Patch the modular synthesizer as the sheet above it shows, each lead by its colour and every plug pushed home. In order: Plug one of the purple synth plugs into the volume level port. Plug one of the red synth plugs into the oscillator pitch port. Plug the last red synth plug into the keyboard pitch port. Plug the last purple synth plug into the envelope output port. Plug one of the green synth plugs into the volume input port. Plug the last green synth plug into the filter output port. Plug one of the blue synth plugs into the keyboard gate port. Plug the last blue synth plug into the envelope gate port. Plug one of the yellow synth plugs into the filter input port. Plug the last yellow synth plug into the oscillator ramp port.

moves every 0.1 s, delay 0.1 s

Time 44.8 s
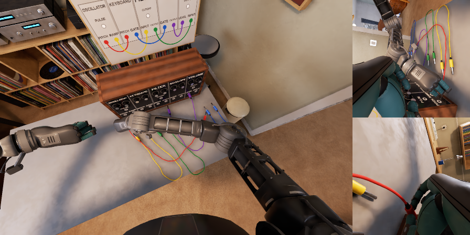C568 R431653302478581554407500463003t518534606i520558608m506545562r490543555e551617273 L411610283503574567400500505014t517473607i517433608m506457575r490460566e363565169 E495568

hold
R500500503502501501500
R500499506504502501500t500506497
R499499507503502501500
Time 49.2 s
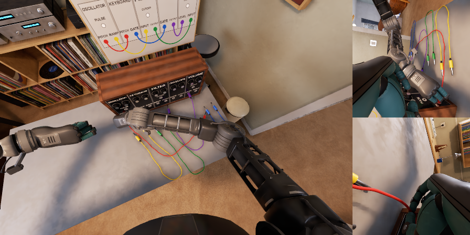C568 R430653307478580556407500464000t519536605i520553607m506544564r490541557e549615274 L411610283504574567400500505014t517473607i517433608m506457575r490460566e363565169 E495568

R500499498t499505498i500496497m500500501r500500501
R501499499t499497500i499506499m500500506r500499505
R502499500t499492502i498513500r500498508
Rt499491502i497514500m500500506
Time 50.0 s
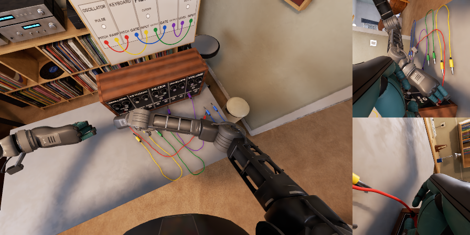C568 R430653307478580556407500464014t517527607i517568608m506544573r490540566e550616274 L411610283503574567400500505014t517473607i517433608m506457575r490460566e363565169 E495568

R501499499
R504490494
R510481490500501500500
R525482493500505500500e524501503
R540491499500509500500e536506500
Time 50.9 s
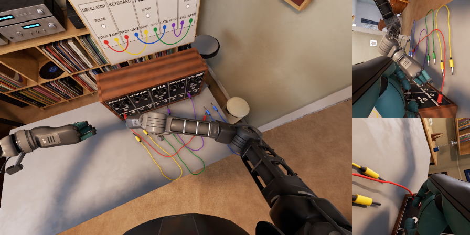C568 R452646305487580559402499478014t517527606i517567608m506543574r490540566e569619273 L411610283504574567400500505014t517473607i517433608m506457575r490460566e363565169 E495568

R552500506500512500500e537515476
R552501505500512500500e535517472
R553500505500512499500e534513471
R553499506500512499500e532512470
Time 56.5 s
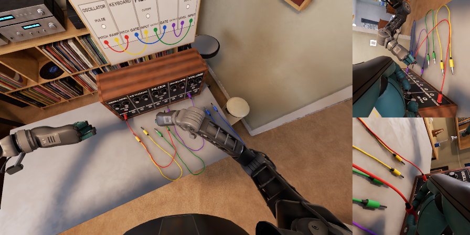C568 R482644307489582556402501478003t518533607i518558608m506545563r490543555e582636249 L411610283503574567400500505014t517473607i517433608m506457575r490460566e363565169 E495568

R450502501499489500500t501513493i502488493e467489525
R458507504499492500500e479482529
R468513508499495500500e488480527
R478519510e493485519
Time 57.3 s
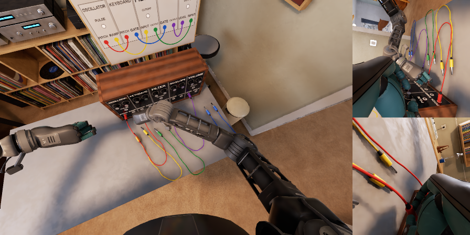C568 R453652311479583552407500463003t517533607i518558608m506545563r490543555e565627264 L411610283503574567400500505014t517473607i517433608m506457575r490460566e363565169 E495568

Rt501506497i501494497
hold
R501500501501500501500
R501499502504503502500
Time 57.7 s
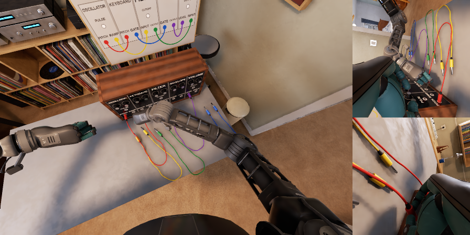C568 R453653311479583552407500463003t517533607i518558608m506545563r490543555e565628264 L411610283503574567400500505014t517473607i517433608m506457575r490460566e363565169 E495568

R502499504508505503500
R502499503506504502500
hold
hold
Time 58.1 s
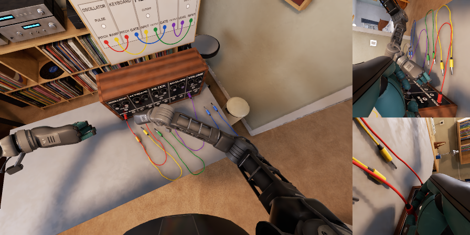C568 R454652313479578559406500467003t518533607i518558608m506545563r490543555e566630262 L411610283504574567400500505014t517473607i517433608m506457575r490460566e363565169 E495568

R499500500
hold
hold
R499501501501500501500
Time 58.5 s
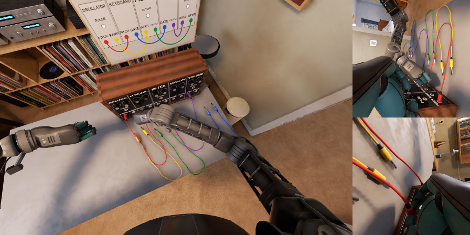C568 R454652313480578559405500467003t518533607i518558608m506545563r490543555e566630262 L411610283503574567400500505014t517473607i517433608m506457575r490460566e363565169 E495568

R499501502502500501500
R499501503
R498500504
R498500505
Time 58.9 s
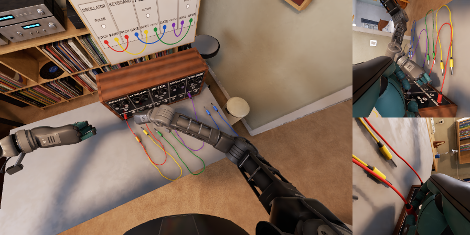C568 R454653313479577560405500467003t518533607i518558608m506545563r490543555e566630262 L411610283503574567400500505014t517473607i517433608m506457575r490460566e363565169 E495568

R498500507t500508496i502493496
R498499509t499509496i501492496
R498498510t499510495i501491495
R497498510t499511495i502490495
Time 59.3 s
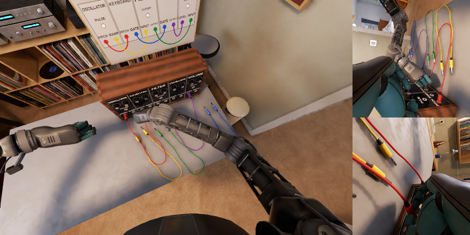C568 R453653315479577560406500467003t519533606i519557608m506545563r490543555e565629263 L411610283504574567400500505014t517473607i517433608m506457575r490460566e363565169 E495568

R498498510t499512494i502489494
R498498509t499513494
Rt501512494i502488493
Rt501510496i502490494
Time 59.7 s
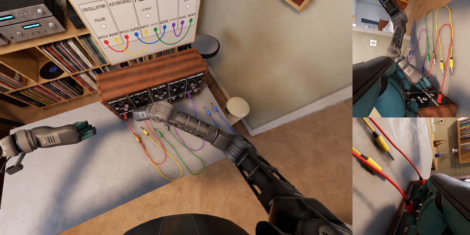C568 R452653318479577560405500467002t517534606i518558608m506545563r490543555e564628263 L411610283503574567400500505014t517473607i517433608m506457575r490460566e363565169 E495568

Rt501509496
Rt501505498i501494497
R500500502502499501500
R500501503503497501500
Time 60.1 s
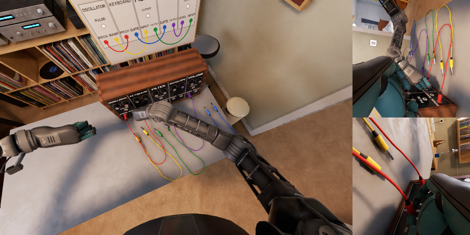C568 R452653318479577560405500467002t517534606i518558608m506545563r490543555e564628264 L411610283503574567400500505014t517473607i517433608m506457575r490460566e363565169 E495568

R499501505t500506497i501493496
R498499507t501507497i502492496
R498499506t501509496i502491495
Ri502490495
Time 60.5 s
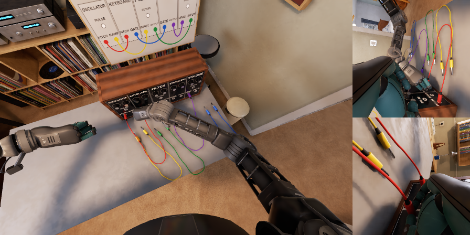C568 R452653319477575561406500465002t518534606i518557608m506545563r490543555e564628264 L411610283504574567400500505014t517473607i517433608m506457575r490460566e363565169 E495568

Rt500511495i501489493
Rt501512495i502488493
hold
Rt501509496i502491495
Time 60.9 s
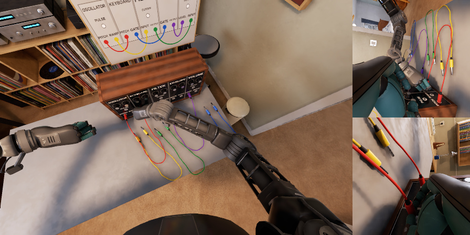C568 R451653320477575562406500465002t518534606i518557608m506545563r490543555e564628264 L411610283503574567400500505014t517473607i517433608m506457575r490460566e363565169 E495568

Rt500503499i499496498
R499500499t500499500i498501500
R500499499t500496501i499503500
R501499498t500495501i499505500
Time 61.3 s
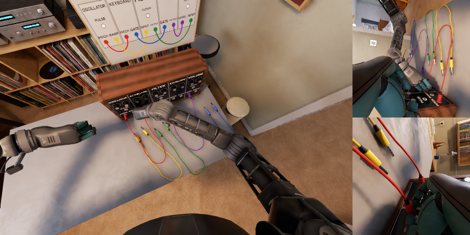C568 R451653320477575562406500465003t518534606i520558609m506545563r490543555e564628264 L411610283503574567400500505014t517473607i517433608m506457575r490460566e363565169 E495568

R503500493497499499500
R505501487495499498500t500500499i499504499m500499503r500499503
R506500484493500497500t500501499i499502499m500499506r500499505
R506500484493500497500t500506500i500495500m500499511r500498510
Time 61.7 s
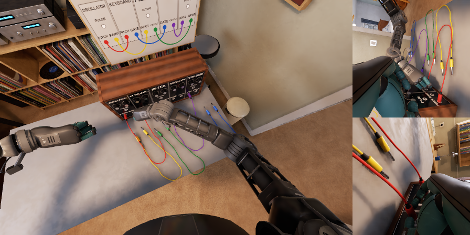C568 R453653317477578559407500464010t518529607i518563608m506544563r490542556e565628264 L411610283503574567400500505014t517473607i517433608m506457575r490460566e363565169 E495568

R505500489t500505500i500495500
R503500494i501495500
Rt500502500i501495500
R499500499i501495500
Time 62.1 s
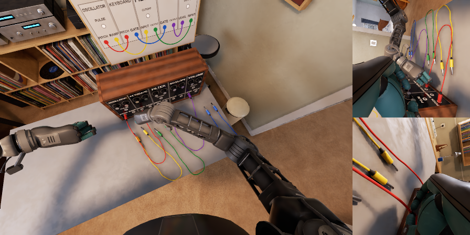C568 R455653312479582554407500464002t518534606i518559608m507543574r490540566e566629263 L411610283504574567400500505014t517473607i517433608m506457575r490460566e363565169 E495568

Rt500502500i500495500
R498500501t500502500i500495500
R498500505t500499499i500499499
R497499510t500503497i501497497m500500499r500500499e497494507
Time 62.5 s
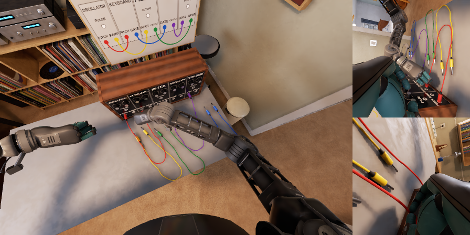C568 R454653311479582554407500464000t518536607i519554609m507543574r490540566e566629263 L411610283503574567400500505014t517473607i517433608m506457575r490460566e363565169 E495568

R496498514t500507495i501494495m500500497r500500497
R496497517t500509495i502491495
R496496520m500500497r500500497
R496495520t499509496m500500497r500500497
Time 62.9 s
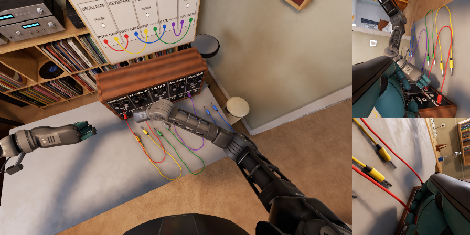C568 R453653315479582553407500464000t520535606i520554607m507543572r490540563e564627266 L411610283504574567400500505014t517473607i517433608m506457575r490460566e363565169 E495568

R498496515m500500497r500500497
R498497512501501500500
R499498507i497492496m500500497r500501497
R499500501
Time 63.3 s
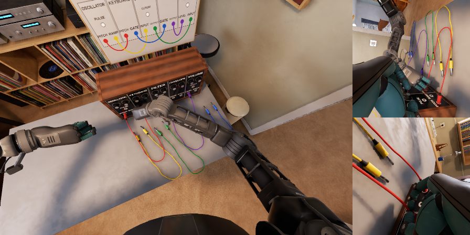C568 R452652317480582553407500464000t522536605i524553607m507543568r490541560e563625267 L411610283504574567400500505014t517473607i517433608m506457575r490460566e363565170 E495568

R499501499m500500497r500501497
R499501499i500491495
R500500499t499505498i500496497m500500501r500500501
R501500500t499497500i499506499m500500506r500499505
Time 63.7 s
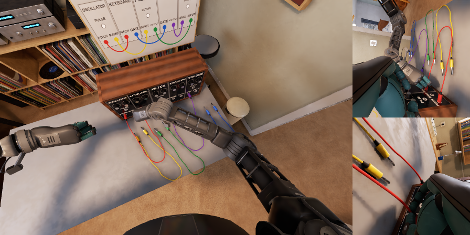C568 R453653315480582554406500465000t518535606i519554608m507543565r490542557e563627265 L411610283504574567400500505014t517473607i517433608m506457575r490460566e363565169 E495568

R502499501t499492501i498512500m500500508r500499507
Rt499491501i498513500r500499506
Ri499508500r500499505
Ri500502500m500500502
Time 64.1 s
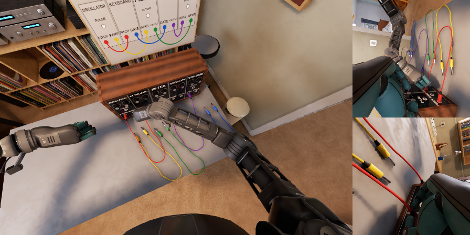C568 R453653316480582554407500465010t517529606i518565608m507543572r490540564e564627265 L411610283503574567400500505014t517473607i517433608m506457575r490460566e363565169 E495568

Rr500500501
hold
R501499499
R503490494
R508482491
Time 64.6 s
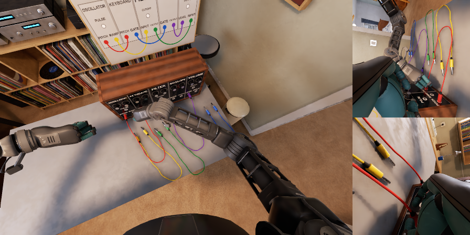C568 R454652315480582554407500464014t517527606i517567608m507543574r490540566e564627265 L411610283503574567400500505014t517473607i517433608m506457575r490460566e363565169 E495568

R519482497502501501500
R532489506504503501500
R541495511504504501500
R544497514504504501500e539498492
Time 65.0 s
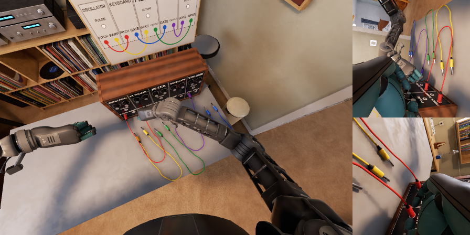C568 R463646315480580557406500467014t517527606i517567608m507543574r490540566e571627264 L411610283504574567400500505014t517473607i517433608m506457575r490460566e363565169 E495568

R545500516505504502500e540496491
R545504516504504501500
R538510511502502501500
R529512508
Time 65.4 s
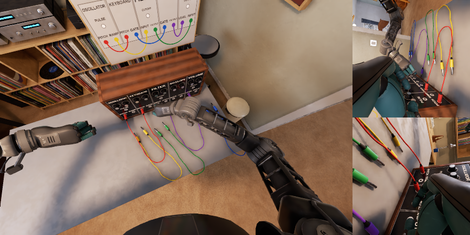C568 R482646321482576563404500472014t517527606i517567608m507543574r490540566e588626260 L411610283504574567400500505014t517473607i517433608m506457575r490460566e363565169 E495568

R516509504
hold
hold
hold
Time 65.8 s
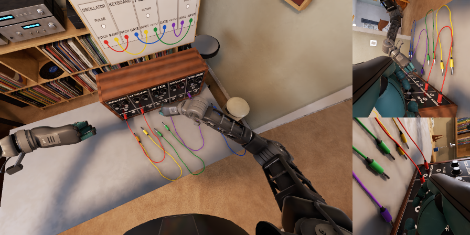C568 R488649323482575563404500472014t517527606i517567608m507543574r490540566e594626257 L411610283504574567400500505014t517473607i517433608m506457575r490460566e363565169 E495568

R500513503
R499525506
R499530506
R499527505501500500500
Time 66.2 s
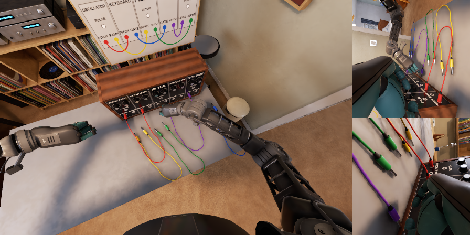C568 R488655325482575563404500472014t517527606i517567608m507543574r490540566e594627256 L411610283503574567400500505014t517473607i517433608m506457575r490460566e363565169 E495568

R500522503e499502498
R500515501t500505500i500495500
R500508501
R500505500i501495500
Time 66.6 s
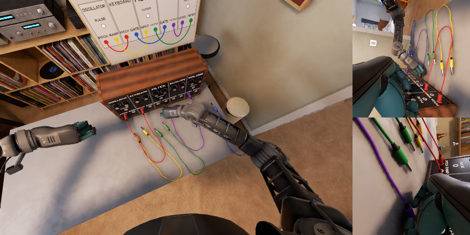C568 R488664326482575564404501472010t517529606i518564608m507543574r490540566e593628255 L411610283503574567400500505014t517473607i517433608m506457575r490460566e363565169 E495568

Ri501495500
Rt501502500i501495500
Ri500495500
Rt500502500i499500500
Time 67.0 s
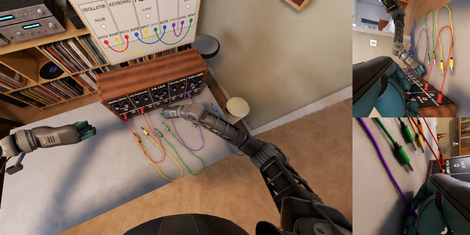C568 R488664326482575564404500472004t517532607i519559608m507543574r490540566e593628255 L411610283503574567400500505014t517473607i517433608m506457575r490460566e363565169 E495568

R500500500t500503498i500497498m500500499r500500499
Rt501507496i502493496m500500497r500500497
R500500500t501508496i502491495
Rt501504498i501495497m500500497r500500497
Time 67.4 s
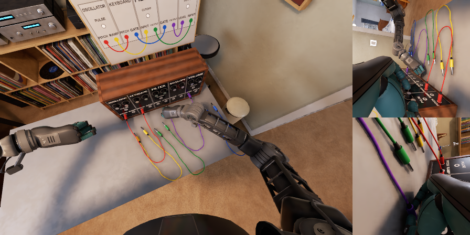C568 R488664326482575564404500472003t518533606i519558607m507543572r490540564e592628255 L411610283503574567400500505014t517473607i517433608m506457575r490460566e363565169 E495568

Rt500502499i500496498m500500497r500500497
Rm500500497r500500497
R500500498m500500497r500500497
R503499489m500500497r500501497
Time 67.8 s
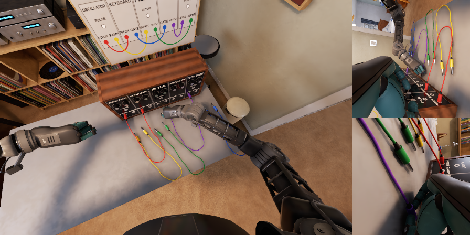C568 R488664326482575564404500472003t518533606i518558607m507543569r490540560e592628255 L411610283503574567400500505014t517473607i517433608m506457575r490460566e363565169 E495568

R506497479
R509495474m500500497r500501498
R508490476
R504478485
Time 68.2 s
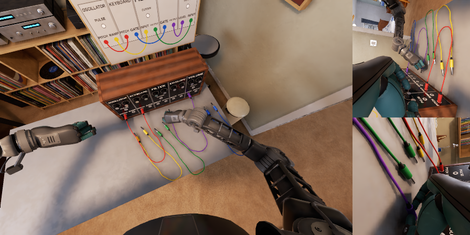C568 R490662317482575564404500472003t518533606i518558607m507543565r490541557e597629251 L411610283504574567400500505014t517473607i517433608m506457575r490460566e363565169 E495568

R502466495500499500500m500501498r500501499e506490508
R507462505499497499500t500504498i501494498
R517466512498497499500
R529480519497496499500t500505498i501493497m500501500r499501500
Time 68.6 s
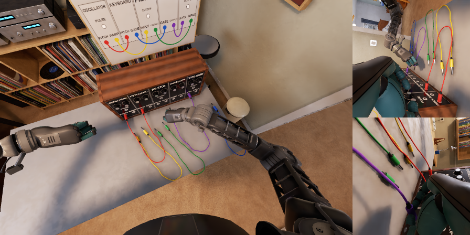C568 R493649316481575563405501470003t518533606i518558608m507544563r490542556e600626252 L411610283504574567400500505014t517473607i517433608m506457575r490460566e363565169 E495568

R538494524497495499500i501494497
R536504528497495500500
R527509527498496500500
R515514524
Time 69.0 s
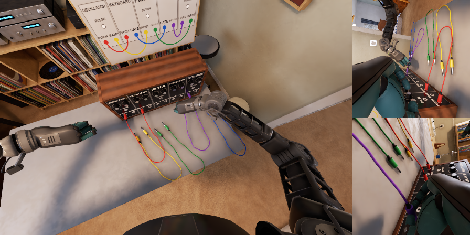C568 R507647326477578559407500464003t518533607i518558608m507545563r489543556e608618254 L411610283504574567400500505014t517473607i517433608m506457575r490460566e363565169 E495568

R507516520
R502511512
R501504505
hold
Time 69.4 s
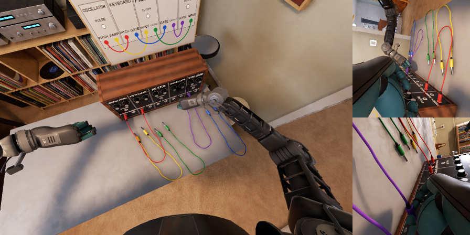C568 R510652333477578558407500463003t518533607i518558608m507545563r489543556e606618256 L411610283503574567400500505014t517473607i517433608m506457575r490460566e363565169 E495568

hold
R499500502501500500500
R499500504502499500500
R499500505
R499500505
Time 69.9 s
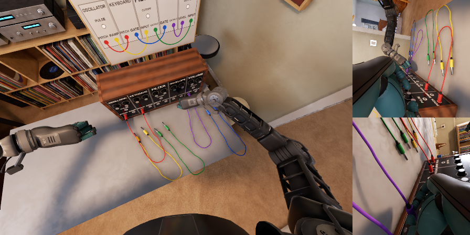C568 R510652334477577559407501462003t518533607i518558608m507545563r489543556e606618256 L411610283503574567400500505014t517473607i517433608m506457575r490460566e363565169 E495568

R499500504
R499500504
R498500505
R498499506
